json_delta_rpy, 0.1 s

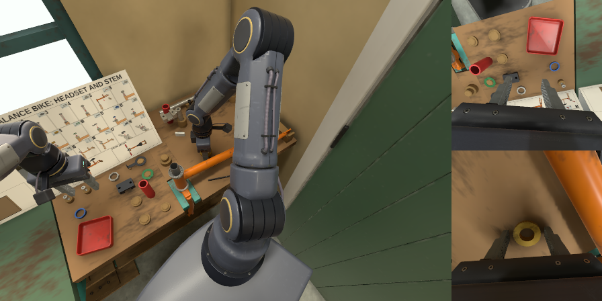R 369 -375 798, 0 0 -100, -68 74 0, 62. L 471 -1 961, 0 0 -100, 57 82 0, 52. Base. Camera 17 -57 1513, 34 -43 -84, -78 -62 0

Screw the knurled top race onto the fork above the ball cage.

{"right": {"grip": 0.33}}
